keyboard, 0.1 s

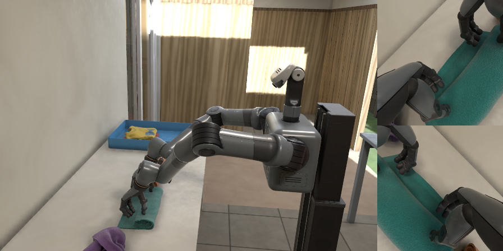R -184 762 1375, 21 98 -2, -96 20 -20, 37, tips 17 20 123, 26 74 124, 6 73 124, -15 74 121. L -192 764 1203, 21 98 -2, 92 -21 -33, 37, tips 17 -20 123, 26 -73 124, 6 -74 125, -15 -74 121. Base. Camera 1605, 1 30 95, 100 -3 0

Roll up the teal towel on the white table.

R> r5 j1 middle 0 1 0 L> d1 r5 s1 j1 thumb 0 1 0
